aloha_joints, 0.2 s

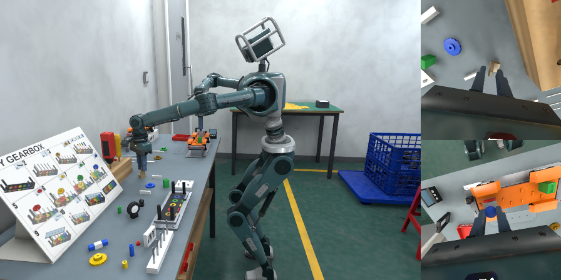R joints 97 28 -100 114 -86 81 85, 376 -63 927, -1 0 -100, -1 100 0, 23. L joints 89 48 -109 55 -80 74 57, 560 440 851, 0 1 -100, 78 -63 -1, 24. Torso joints 372. Base. Camera 119 1523 1298, 12 -95 -27, -99 -12 -1
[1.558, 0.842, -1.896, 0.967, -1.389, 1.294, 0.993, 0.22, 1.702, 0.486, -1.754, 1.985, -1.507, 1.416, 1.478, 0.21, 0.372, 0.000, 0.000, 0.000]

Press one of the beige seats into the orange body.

[1.527, 0.832, -1.894, 0.949, -1.389, 1.267, 0.986, 0.22, 1.693, 0.484, -1.761, 1.987, -1.519, 1.409, 1.482, 0.00, 0.372, 0.000, 0.000, 0.000]
